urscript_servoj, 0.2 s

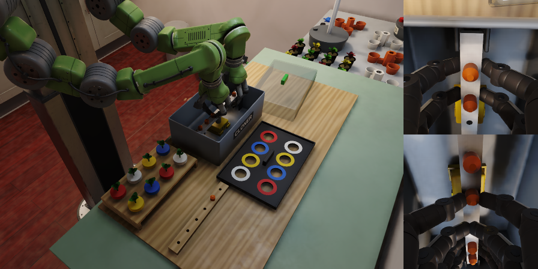R joints -41 11 38 59 150 125 1, 431 187 109, -7 27 -96, -100 0 7, 9, tips 19 -10 144, 18 15 146, -18 4 146, -18 -7 146. L joints 14 -30 72 64 130 134 -65, 429 287 89, 0 0 -100, 100 -1 0, 15, tips 18 15 146, 18 -16 146, -18 -16 146, -18 15 146. Torso joints 803. Base. Camera 857 -464 774, -43 56 -71, 82 58 -3
servoj([-0.7154, 0.1890, 0.6646, 1.0341, 2.6263, 2.1813, 0.0181]) # right
rq_move(237) # right
set_thumb([0.019, -0.010, 0.144]) # right
set_index([0.018, 0.015, 0.146]) # right
set_middle([-0.018, 0.004, 0.146]) # right
set_ring([-0.018, -0.007, 0.146]) # right
servoj([0.2509, -0.5223, 1.2509, 1.1218, 2.2708, 2.3455, -1.1327]) # left
rq_move(225) # left
set_thumb([0.018, 0.015, 0.146]) # left
set_index([0.018, -0.016, 0.146]) # left
set_middle([-0.018, -0.016, 0.146]) # left
set_ring([-0.018, 0.015, 0.146]) # left
set_torso([0.803])
set_base([0.000, 0.000, 0.0000])

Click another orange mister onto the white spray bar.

servoj([-0.7115, 0.1819, 0.6876, 1.0350, 2.6028, 2.2161, -0.0022]) # right
rq_move(234) # right
set_index([0.018, 0.016, 0.145]) # right
set_middle([-0.018, 0.005, 0.146]) # right
set_ring([-0.018, -0.008, 0.146]) # right
servoj([0.2528, -0.5217, 1.2511, 1.1211, 2.2717, 2.3465, -1.1336]) # left
rq_move(222) # left
set_thumb([0.018, 0.015, 0.145]) # left
set_index([0.018, -0.017, 0.146]) # left
set_middle([-0.018, -0.017, 0.146]) # left
set_ring([-0.018, 0.016, 0.145]) # left
set_base([0.000, 0.000, -0.0002])
